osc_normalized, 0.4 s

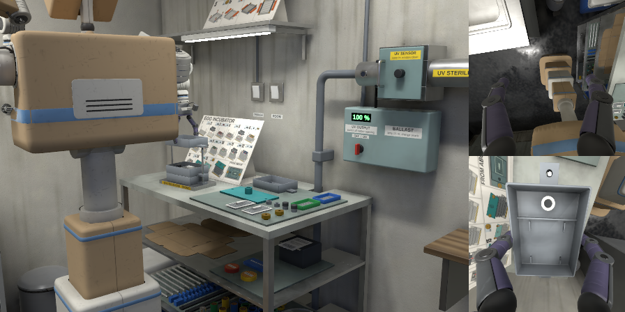R 371 -500 198, -14 -2 -99, -23 97 1, 103, tips 0 -60 146, 0 59 147. L 431 124 398, 1 0 -100, -1 -100 0, 126, tips 0 75 146, 0 -74 147. Base. Camera -1263 429 458, 80 -58 -18, -59 -81 -1

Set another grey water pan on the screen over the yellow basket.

[-0.004, 0.000, -0.023, 0.000, 0.000, 0.000, -0.40, 0.000, 0.000, 0.000, 0.000, 0.000, 0.000, 0.000, 0.000, 0.000, 0.000, 0.000, 0.000, -1.00, 0.000, 0.000, 0.000, 0.000, 0.000, 0.000, 0.000, 0.000, 0.000]
